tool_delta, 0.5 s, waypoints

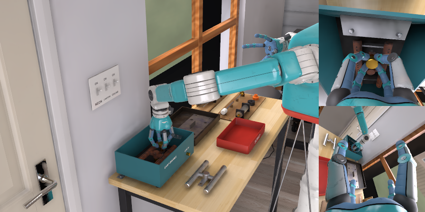R 386 475 1515, -88 7 -46, -47 -9 88, 126, tips 0 -73 123, 72 0 123, 0 72 123, -72 0 123. L -18 754 1260, 0 100 0, 95 0 31, 21, tips 0 16 122, 16 0 122, 0 -18 122, -19 0 123. Base. Camera 824, -2 42 91, 100 4 0

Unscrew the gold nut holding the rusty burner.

R500500500500500500500 L499500499499500363485t500467472i458500456m500545453r545500453 B500500500
